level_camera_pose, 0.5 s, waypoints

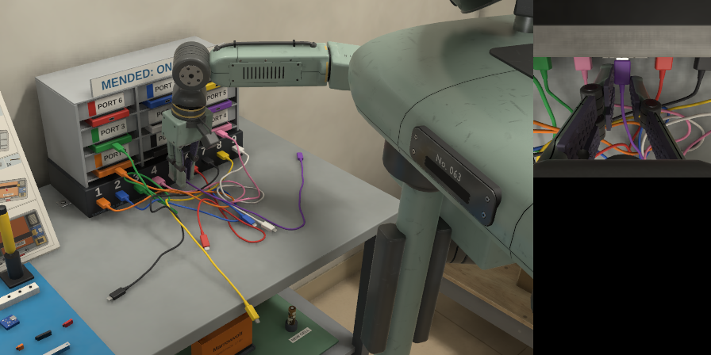R -151 687 1140, -11 99 12, 75 0 67, 16. Base. Camera 737, 1 52 85, 100 -2 0
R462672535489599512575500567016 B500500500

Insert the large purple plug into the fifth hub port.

R461672536489599512575500567000
